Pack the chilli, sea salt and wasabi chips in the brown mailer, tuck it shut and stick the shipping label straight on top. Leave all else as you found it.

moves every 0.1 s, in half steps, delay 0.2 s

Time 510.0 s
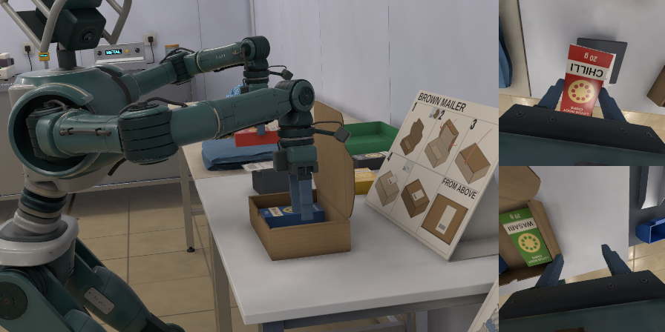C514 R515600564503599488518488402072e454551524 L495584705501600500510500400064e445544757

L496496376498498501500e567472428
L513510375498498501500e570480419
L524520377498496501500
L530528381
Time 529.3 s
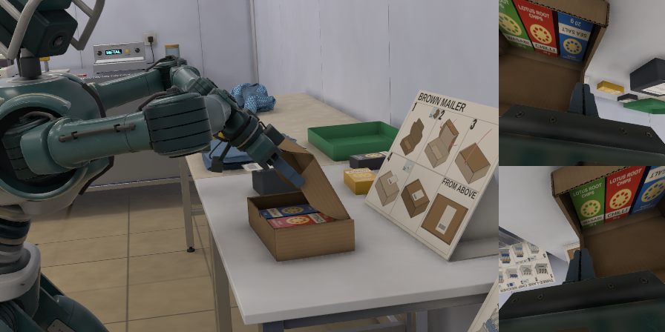C514 R513592581575564514484497599002e469547498 L503591635574565517476503597002e445549699

R493520499503500481500e504526505 L488522498501500482500
L496508500500500494500
R500500500500500500500
L498504501500500504500
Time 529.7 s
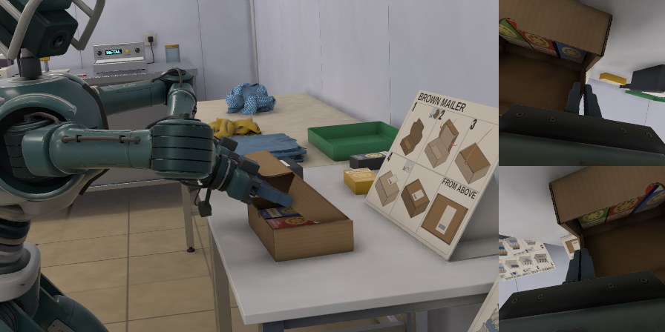C514 R510598581587547517483495598002e470553499 L499597635586547519477505597016e446554697

L484518504501504517500
L468530516502508530500
L468516553499508539500e447476559
L475486580498508542524e419460582
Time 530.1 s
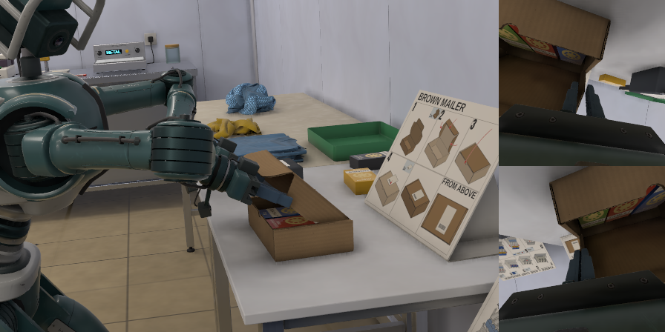C514 R510598581587547517483495598002e470553499 L497600635583554517478503598016e444554700

L490452563506524534500e420450568
L503432527516544528500
L512422502522554527500
L516418491522556527500
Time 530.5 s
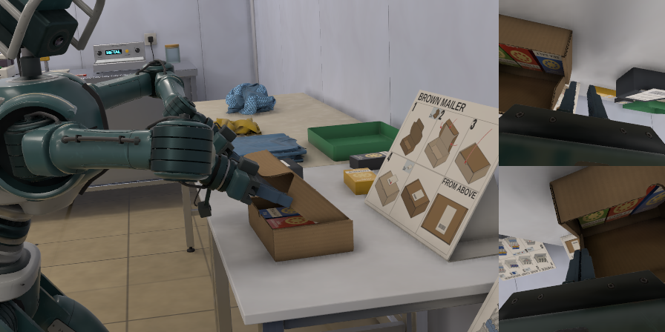C514 R510597581587547517483495598002e470553499 L493595648567573509492495600031e429544714

L517426480522556526500
L520442465522558526540
L523466442524562527500
L528488423525564529500
